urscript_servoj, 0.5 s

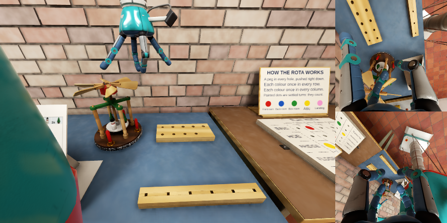R joints 81 107 -50 129 -45 79 77, 299 -299 1256, 11 40 -91, -87 48 11, 40, tips 0 -26 123, 27 0 123, 0 27 123, -27 0 123. L joints 56 94 -43 131 -76 91 -51, 321 363 1123, 0 0 -100, -24 -97 0, 23, tips 0 18 123, 93 0 111, 0 -18 123, -93 0 112. Torso joints 539. Base. Head 46 28. Camera 139 66 1162, 61 64 -47, 72 -70 0
servoj([1.4154, 1.8717, -0.8797, 2.2467, -0.7936, 1.3853, 1.3446]) # right
rq_move(175) # right
set_thumb([0.000, -0.026, 0.123]) # right
set_index([0.027, 0.000, 0.123]) # right
set_middle([0.000, 0.027, 0.123]) # right
set_ring([-0.027, 0.000, 0.123]) # right
servoj([0.9796, 1.6437, -0.7497, 2.2886, -1.3301, 1.5965, -0.8828]) # left
rq_move(208) # left
set_thumb([0.000, 0.018, 0.123]) # left
set_index([0.093, 0.000, 0.111]) # left
set_middle([0.000, -0.018, 0.123]) # left
set_ring([-0.093, 0.000, 0.112]) # left
set_torso([0.539])
set_base([0.000, 0.000, 0.0000])
set_head([0.8019, 0.4871])

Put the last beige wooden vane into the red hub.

halt
